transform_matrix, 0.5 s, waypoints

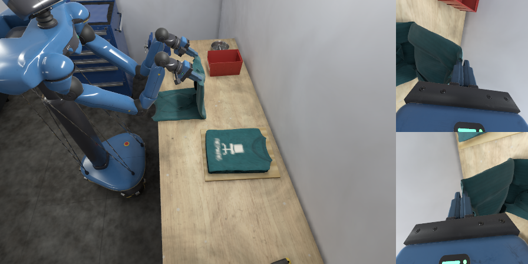R 682 -109 1193, 81 -2 -58, -58 1 -81, 4. L 692 107 1191, 81 -2 -58, 58 -1 81, 5. Base. Camera 528 -1018 1991, 10 57 -81, 99 -14 3
right matrix: -0.025 -0.585 0.811 0.682 -1.000 0.011 -0.023 -0.109 0.004 -0.811 -0.585 1.193; gripper: 0.004
left matrix: 0.027 0.582 0.813 0.692 1.000 -0.015 -0.023 0.107 -0.001 0.813 -0.582 1.191; gripper: 0.005
base: 0.000 0.000 0.000

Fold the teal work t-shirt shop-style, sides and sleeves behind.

right matrix: -0.024 -0.565 0.825 0.722 -1.000 0.016 -0.018 -0.109 -0.003 -0.825 -0.565 1.214; gripper: 0.000
left matrix: 0.027 0.562 0.827 0.731 1.000 -0.019 -0.020 0.108 0.004 0.827 -0.562 1.211; gripper: 0.000
base: 0.001 0.000 0.000
